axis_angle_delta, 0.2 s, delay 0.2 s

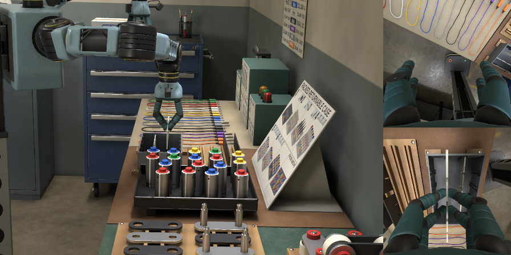R 390 -254 128, -1 -2 -100, -90 43 0, 0, tips 19 -7 130, 19 7 130, -19 7 130, -19 -7 130. L 464 173 337, 0 0 -100, 0 -100 0, 112, tips 19 66 131, 19 -66 131, -19 -66 131, -19 66 131. Base. Camera -364 -1911 603, 43 86 -26, 90 -44 3

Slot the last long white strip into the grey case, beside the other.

right position: 0.0 0.3 -1.8; rotation: 0.94 -0.34 0.02 0.6; thumb: 0.0 1.0 -0.5; index: 0.0 -1.6 -0.9; middle: 0.0 -1.7 -0.9; ring: 0.0 1.7 -0.9
left position: 0.0 0.0 0.0; rotation: -0.97 0.22 -0.03 0.1
base: 0.0 0.0 0.0
